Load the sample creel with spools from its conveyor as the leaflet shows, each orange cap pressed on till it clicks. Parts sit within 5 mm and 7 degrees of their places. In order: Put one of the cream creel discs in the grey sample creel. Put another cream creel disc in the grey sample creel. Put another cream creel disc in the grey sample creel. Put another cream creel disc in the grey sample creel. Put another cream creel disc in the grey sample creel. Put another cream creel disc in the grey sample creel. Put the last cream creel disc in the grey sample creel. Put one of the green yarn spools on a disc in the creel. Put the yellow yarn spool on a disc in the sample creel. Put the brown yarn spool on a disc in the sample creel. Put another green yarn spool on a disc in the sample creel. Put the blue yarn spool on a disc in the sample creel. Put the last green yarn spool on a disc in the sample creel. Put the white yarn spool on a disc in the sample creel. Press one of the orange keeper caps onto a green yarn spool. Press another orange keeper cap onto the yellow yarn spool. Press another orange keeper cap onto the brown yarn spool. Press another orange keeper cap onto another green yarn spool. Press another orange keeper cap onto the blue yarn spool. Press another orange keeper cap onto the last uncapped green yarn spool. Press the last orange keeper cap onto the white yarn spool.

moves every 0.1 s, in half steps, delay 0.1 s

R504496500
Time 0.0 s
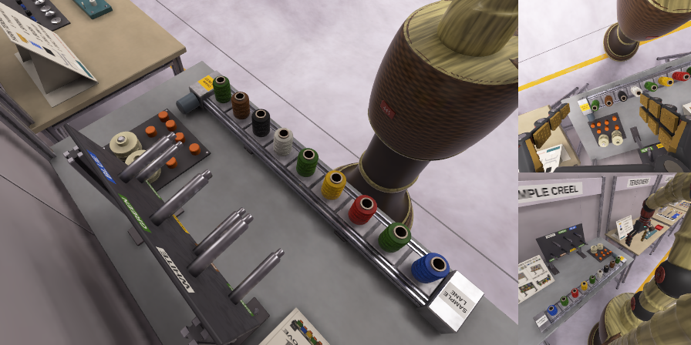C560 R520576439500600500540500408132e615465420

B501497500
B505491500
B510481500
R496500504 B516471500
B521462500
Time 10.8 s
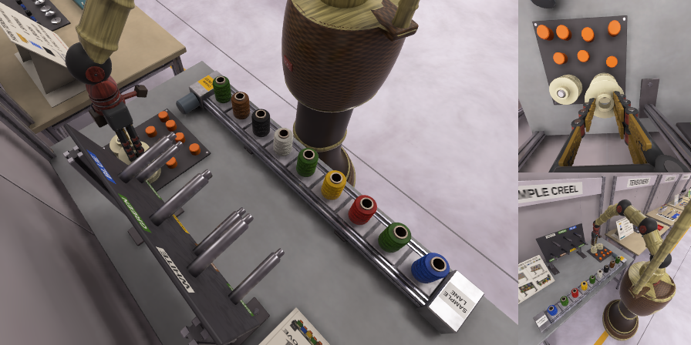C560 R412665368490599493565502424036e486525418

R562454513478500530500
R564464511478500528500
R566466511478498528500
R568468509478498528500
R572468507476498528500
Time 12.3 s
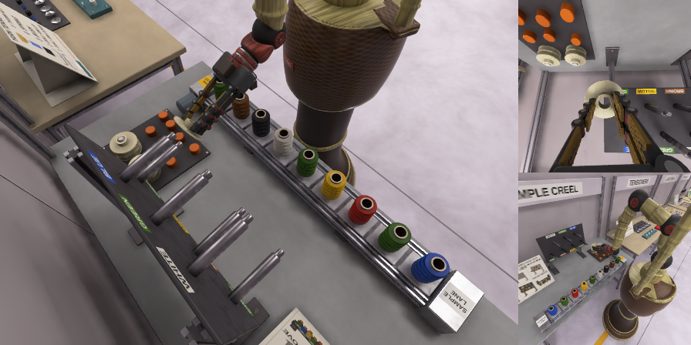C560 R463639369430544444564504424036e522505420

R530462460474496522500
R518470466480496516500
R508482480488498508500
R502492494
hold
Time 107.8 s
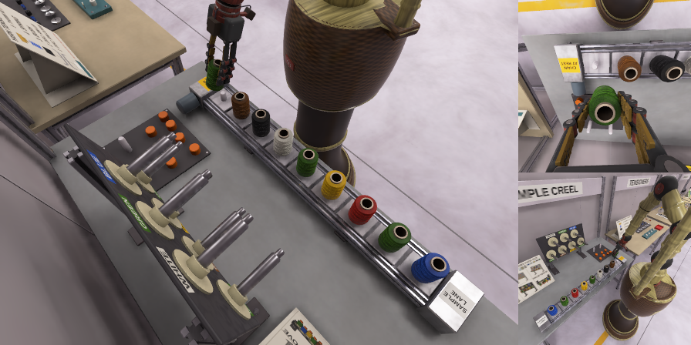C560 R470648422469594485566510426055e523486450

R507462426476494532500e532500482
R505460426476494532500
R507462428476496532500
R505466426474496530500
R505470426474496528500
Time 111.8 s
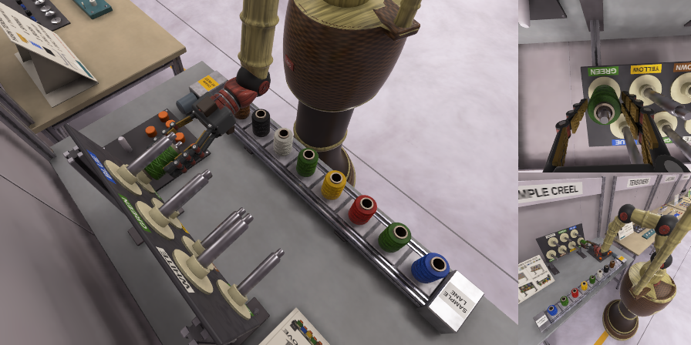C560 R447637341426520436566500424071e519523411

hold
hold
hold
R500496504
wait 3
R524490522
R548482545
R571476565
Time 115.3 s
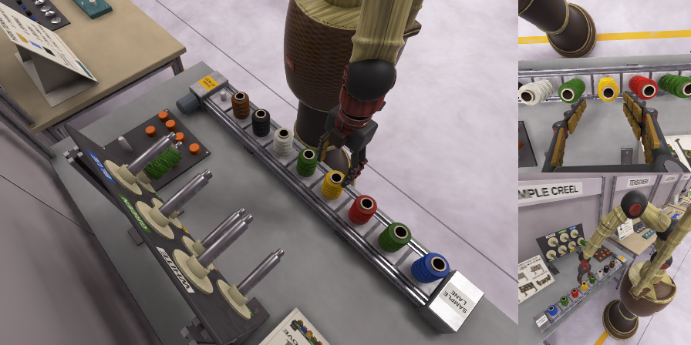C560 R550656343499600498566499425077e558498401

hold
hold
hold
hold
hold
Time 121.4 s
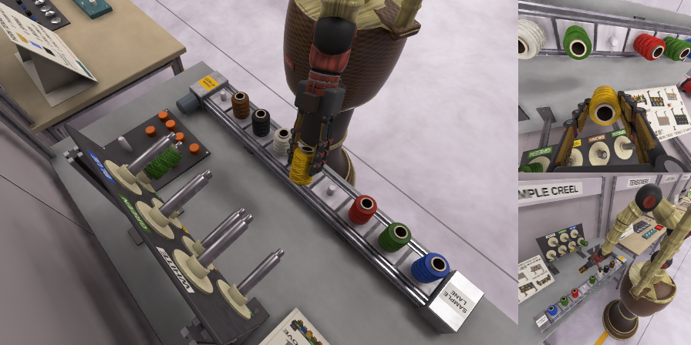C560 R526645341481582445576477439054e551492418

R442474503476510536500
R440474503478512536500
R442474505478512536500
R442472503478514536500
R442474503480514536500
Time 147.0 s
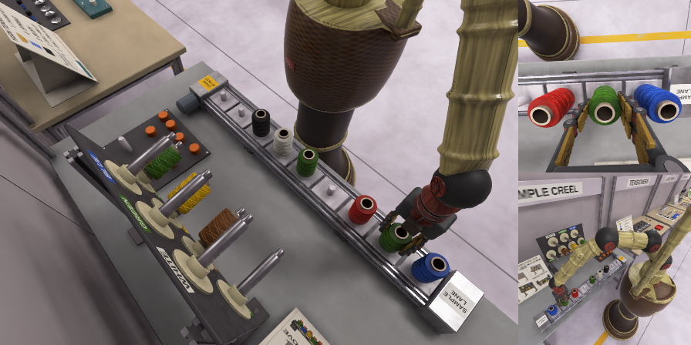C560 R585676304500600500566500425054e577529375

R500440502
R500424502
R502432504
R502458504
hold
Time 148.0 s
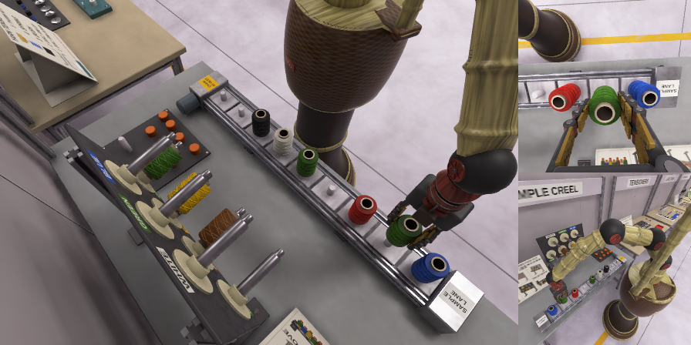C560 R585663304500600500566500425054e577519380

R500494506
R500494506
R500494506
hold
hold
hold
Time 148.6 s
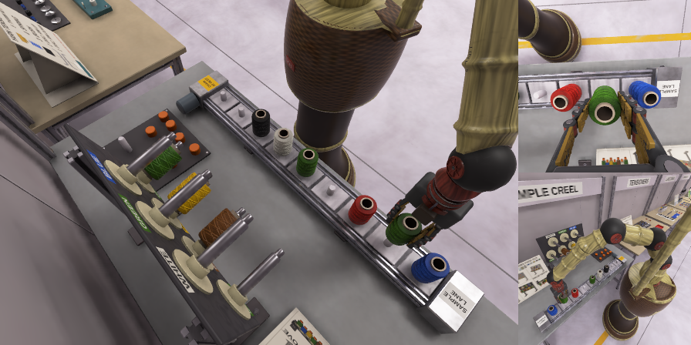C560 R585662305500600500566500425054e577519380

R500480502490494500500
R496462502480490498500
R486446500472486498500
R474444502468484500500
R464448500466484502500
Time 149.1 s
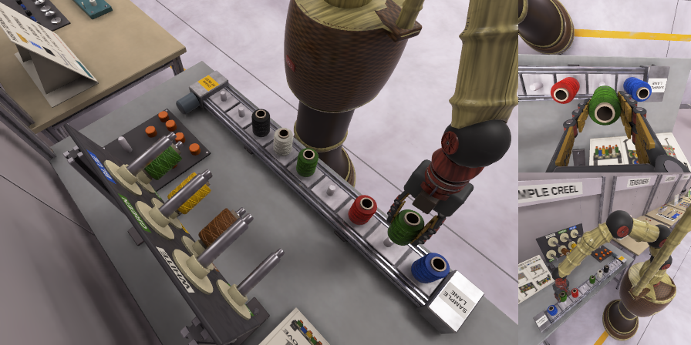C560 R583655304501599486571489430054e575511386

R456454498464486504500
R448460495464488506500
R446468495464490508500
R456476498472492508500
R468482500480494506500
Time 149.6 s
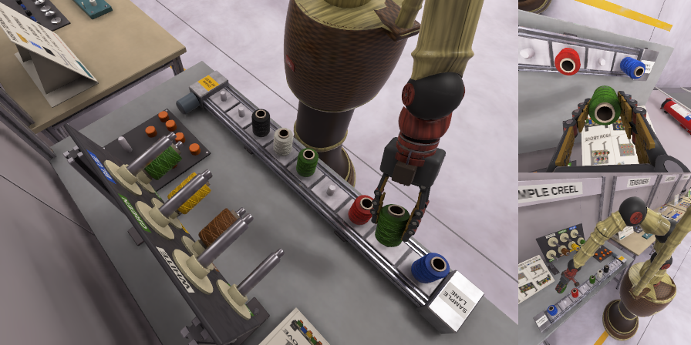C560 R570646303501590456579472445054e569501398

R476486500484496506500
R476488500484496504500
R472486500482496506500
R460482500476498514500
R450480497472500520500
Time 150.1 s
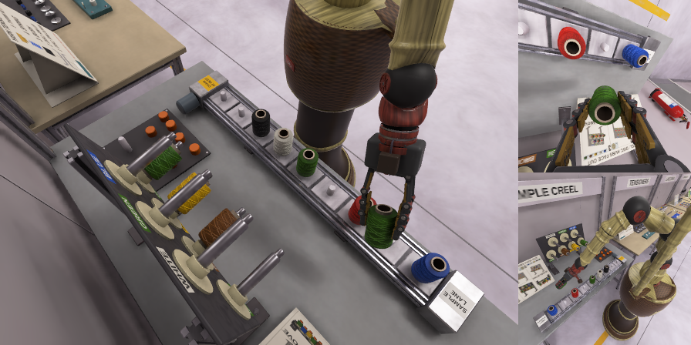C560 R563643302499582442582468453054e566500403

R446482499472504526500
R448482499474510530500
R452484499478514532500
R456484500480518532500
R456482500482518532500
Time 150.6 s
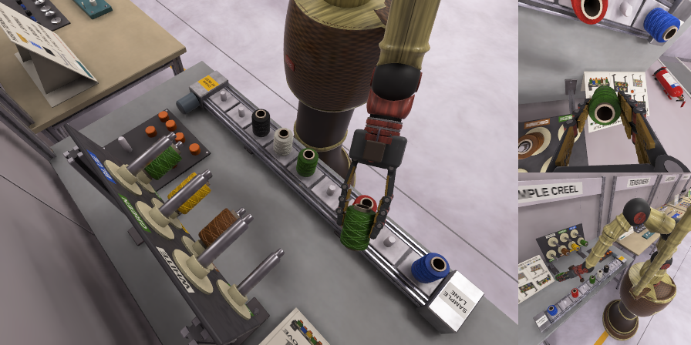C560 R550639301478564427586477454054e566502403

R456482502482520532500
R456482502482522532500
R456482502484524530500
R458480500484524530500
R458478500484526528500
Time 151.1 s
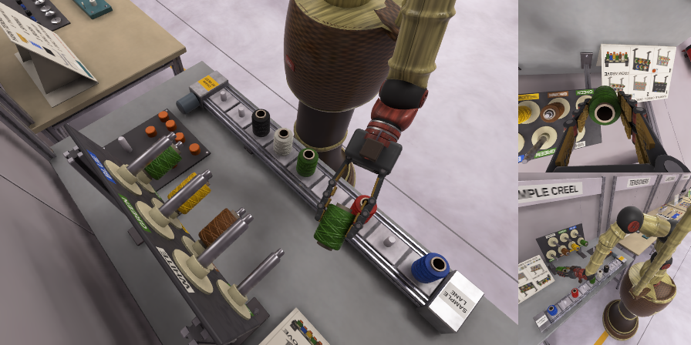C560 R539635300450544425581491441054e570509397

R460480502486526528500
R462478504488526526500
R468480504490522522500
R478482504492518514500
R490488502494510508500
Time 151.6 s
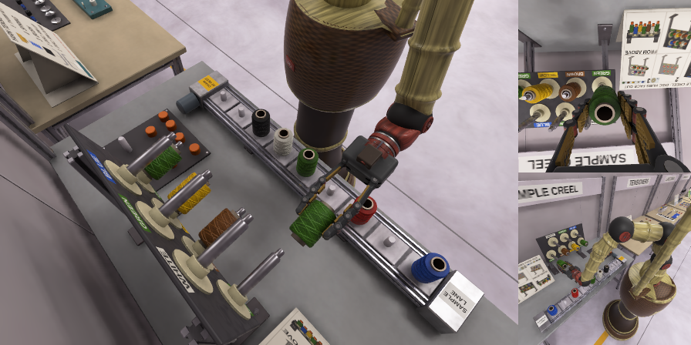C560 R529631300428523434568500426054e574518390

hold
R502496504
hold
hold
hold
hold
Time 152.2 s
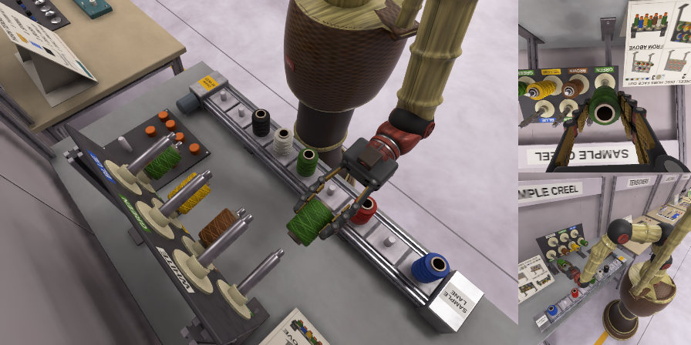C560 R528630300426520436566500425054e575520388

R502498500
hold
hold
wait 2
R486498490
R472502478
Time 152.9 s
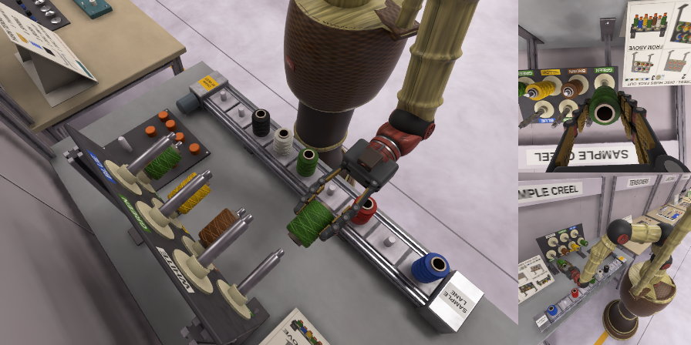C560 R528630299426521436566500425054e575520388

R466504474
R472506480
R476502482
R478502482
R472502478
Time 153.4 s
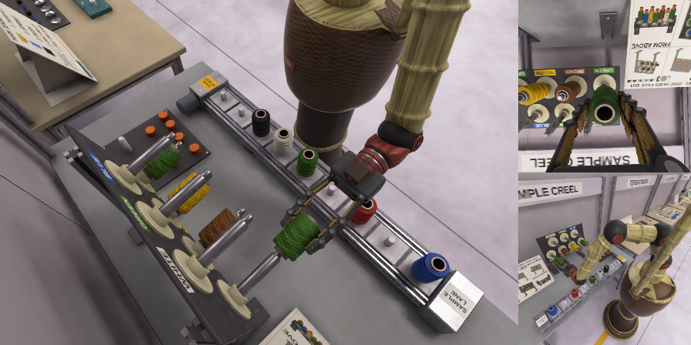C560 R521632293426521436565500424054e571524385

R466504474
R456508466
R450510459
R448510457
R452508461
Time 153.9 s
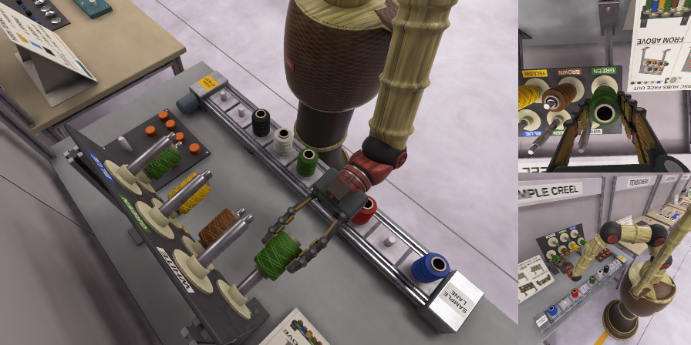C560 R511635284426520436565501424054e564529381

R466504474
R482500486498498500516
R494496496
R498494502500500500500
hold
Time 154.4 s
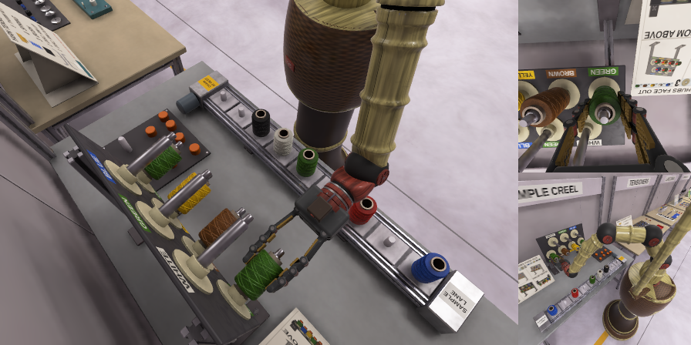C560 R503637278426520436566500425054e559533378

hold
hold
R502496504
hold
hold
hold
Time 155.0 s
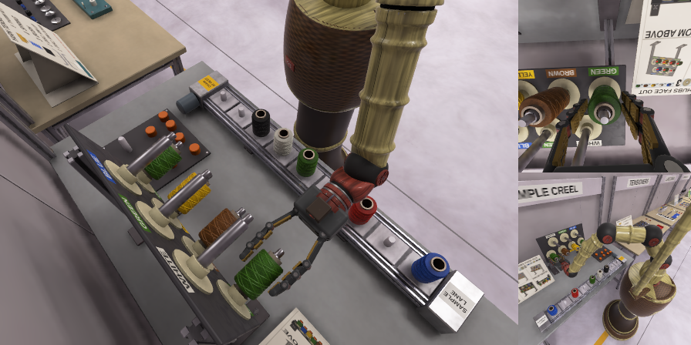C560 R503637277426520436566500425071e559533378

hold
R524490522
R548484545
R571476563
R579474569500498498506
R575480553502490490500
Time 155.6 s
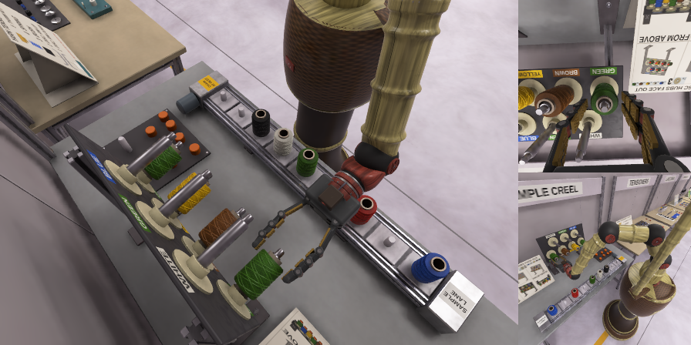C560 R511635284426521436566500425071e564529381

R564492535506482484500
R554500515510476478500
R552506509512474474500
R554506503512474472500
R556508503512474470500
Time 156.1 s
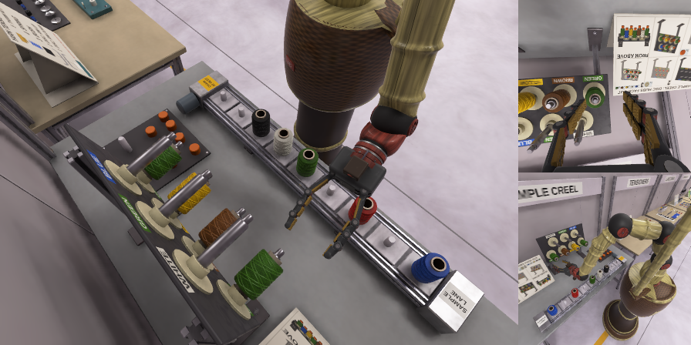C560 R527634292441534427577494436077e568516390

R558508501514474470500
R558508501516476470500
R558510499516478470500
R556510499516480468500
R556510499518480468500
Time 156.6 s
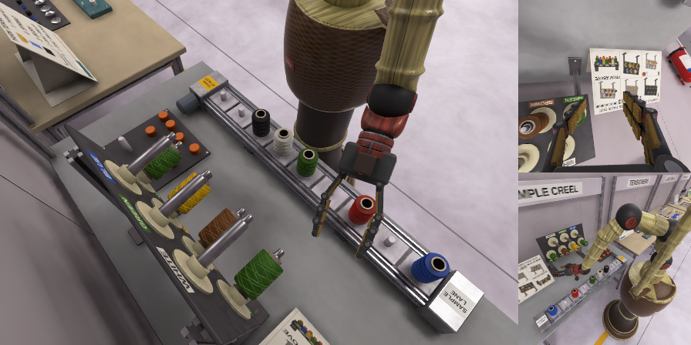C560 R541637291468555423585481451077e565507397

R558508499520482468500
R562512499524486470500
R566512497526492472500
R570516495532500476500
R576516495534504480500
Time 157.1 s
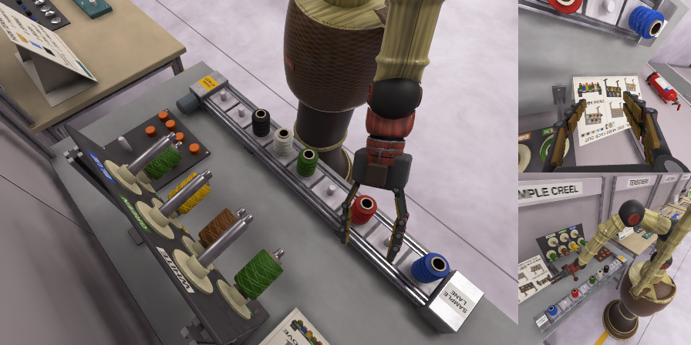C560 R556641290494573432584467457077e564505399

R582518493536506482500e528518460
R582520493536508486500e532530458
R582518493538510490500
R582518495536510492500
R580520495536512494500
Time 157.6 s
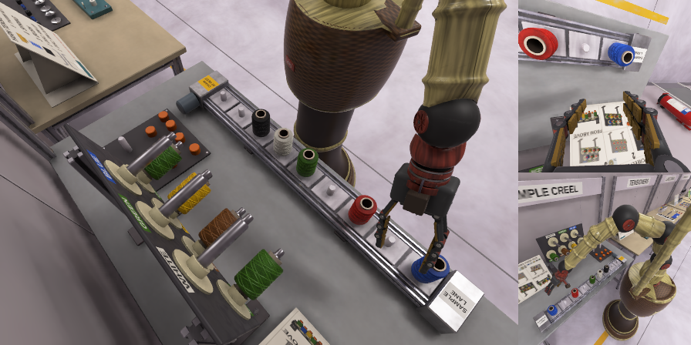C560 R576647288501591458577472442077e571508391

R578524495536512494500
R576526493536514496500
R572526493536512500500
R562524497530510502500
R546518500522508502500
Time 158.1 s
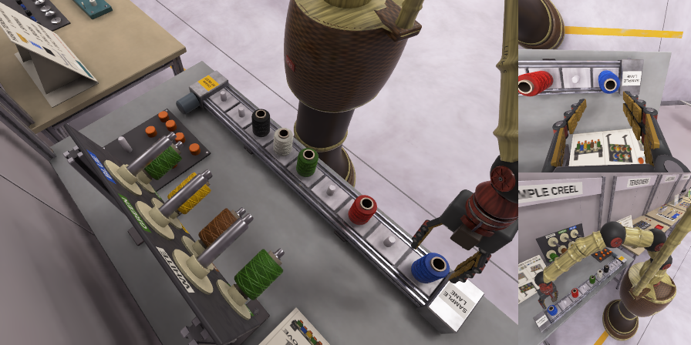C560 R595654285501599489569492428077e581523378

R524510504
R508498504502502500500
hold
hold
hold
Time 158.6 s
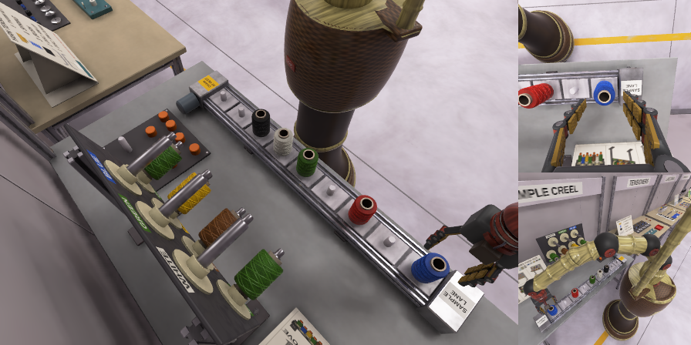C560 R601656285499600500566500425077e585530374

hold
R502498502
R502498502
R502498502
hold
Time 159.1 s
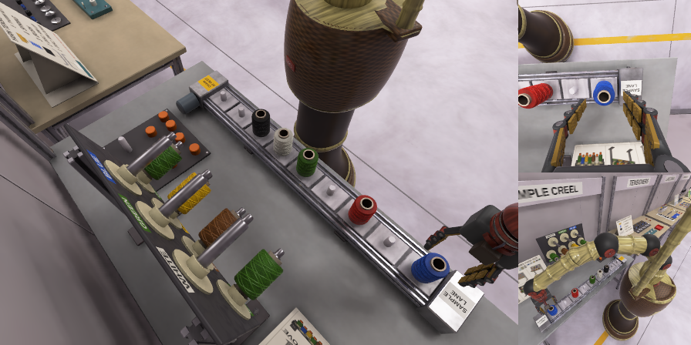C560 R601657285500600500566500425077e585530374

hold
hold
R500514504
R500534506
R500548506
R502546502
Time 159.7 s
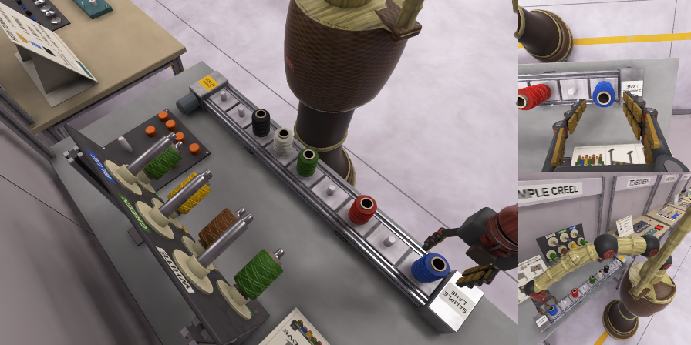C560 R601661285500600500566500425077e585533373

R502546504
R500544506
R500540504
R500534504
R502522504
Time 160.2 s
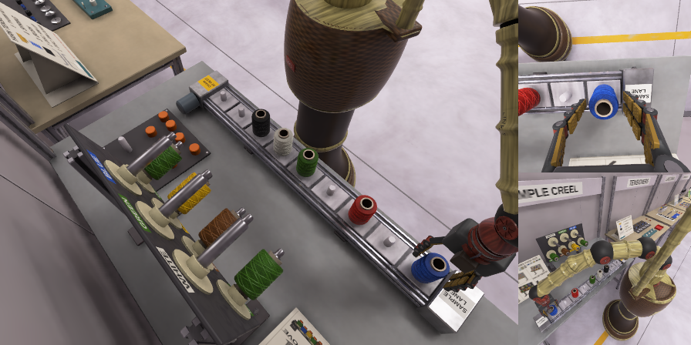C560 R601673285500600500566500425077e586541370

hold
hold
R500494504500500500464
R500496504
hold
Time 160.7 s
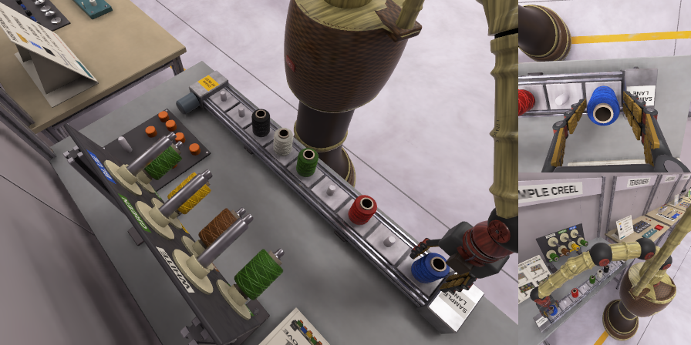C560 R601676285500600500566500425077e586543370

hold
hold
hold
hold
hold
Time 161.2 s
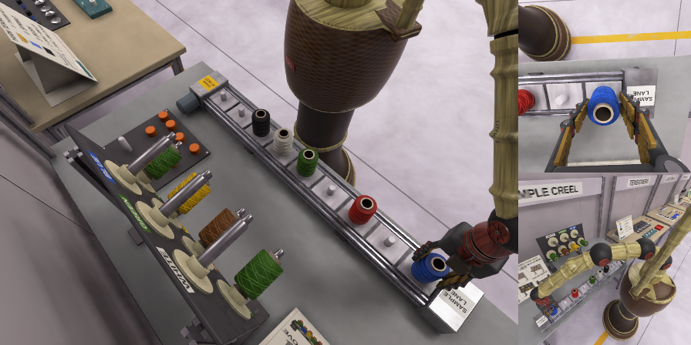C560 R601676285500600500566500425057e586544370

hold
hold
R502492502
R502468504
R500440504
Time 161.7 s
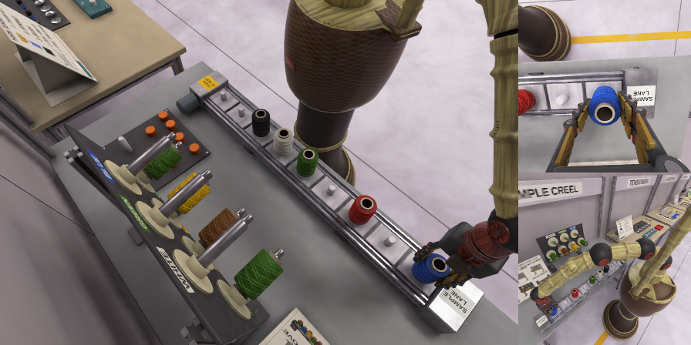C560 R601676285500600500566500425054e586544370

R500424502
R500430504
R502456504
R502482502
R502496502
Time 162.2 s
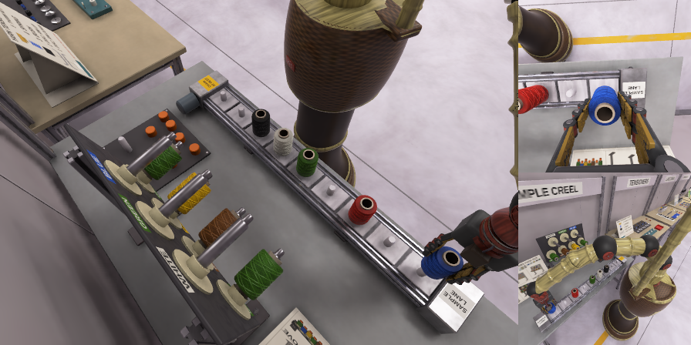C560 R601662285500600499566500425054e585534373

hold
hold
hold
hold
R500494506
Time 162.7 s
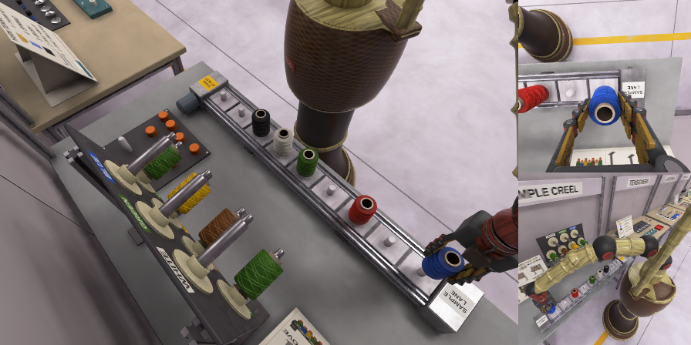C560 R601662285500600500566500425054e585534373

R498494508
hold
R500494504
hold
hold
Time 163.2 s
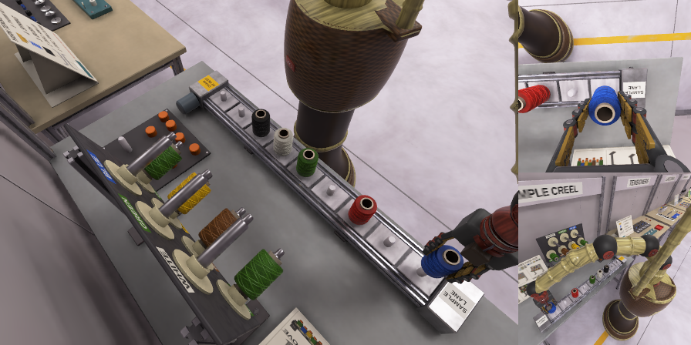C560 R601662286500600500566500425054e585533373

R482476514492498498500
R462454526484494498500
R436438537476492496500
R419440549472492498500
R411446551472492500500
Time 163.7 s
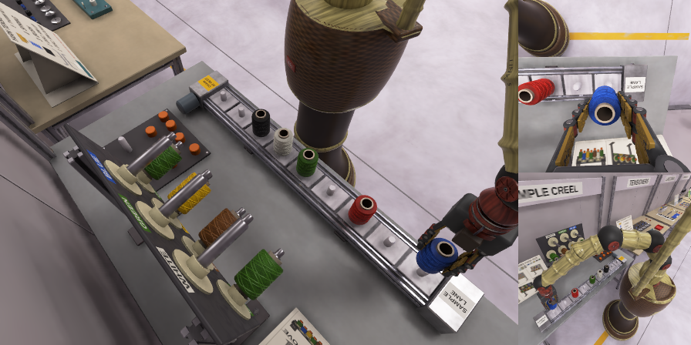C560 R594655289501599490568492427054e581521380

R411450549472492504500
R412454547474494506500
R412454547472494508500
R409454549472496508500
R407454551472496510500
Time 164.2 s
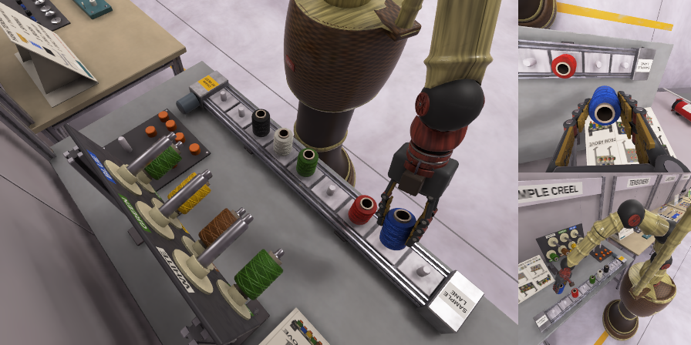C560 R571643301501593464573475436054e568501398

R407454553472498512500
R407454551472500514500
R405456551474500516500
R401458551474500518500
R399458551476504522500
